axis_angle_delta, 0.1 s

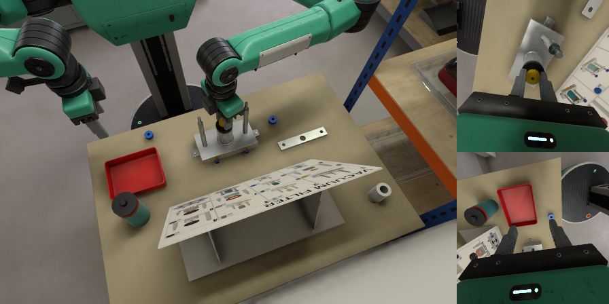R 452 -172 215, 1 -1 -100, -100 0 -1, 60. L 493 108 124, 0 0 -100, 97 26 0, 25. Base. Camera 888 -3 745, -44 13 -89, 34 94 -3

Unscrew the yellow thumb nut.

right position: 0.0 0.0 0.0
left position: 0.1 0.0 0.0; rotation: -0.01 -0.02 1.00 30.0; gripper: 0.0
base: 0.0 0.0 0.0
